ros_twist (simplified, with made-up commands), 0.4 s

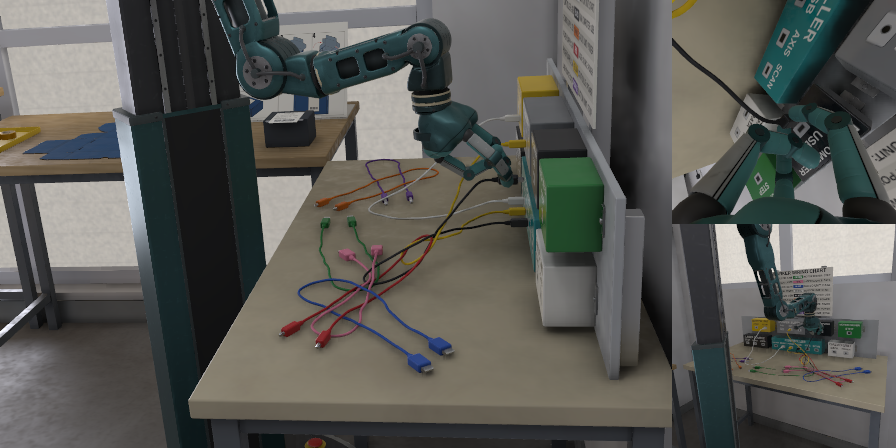R 430 304 158, 44 53 -73, 45 57 69, 23, tips 0 29 107, 13 8 151, -13 8 151. Base. Camera 1424 -544 554, -83 46 -33, 51 86 -7

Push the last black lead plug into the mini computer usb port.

twist: {linear: {x: 0.013, y: -0.003, z: 0.007}, angular: {x: -0.01, y: 0.02, z: 0.00}}
gripper: {position: 0.009}
thumb: {thumb_x: 0.000, thumb_y: 0.000, thumb_z: 0.000}
index: {index_x: 0.000, index_y: 0.000, index_z: 0.000}
middle: {middle_x: 0.000, middle_y: 0.000, middle_z: 0.000}
cmd_vel: {linear: {x: 0.000, y: 0.000}, angular: {z: 0.000}}
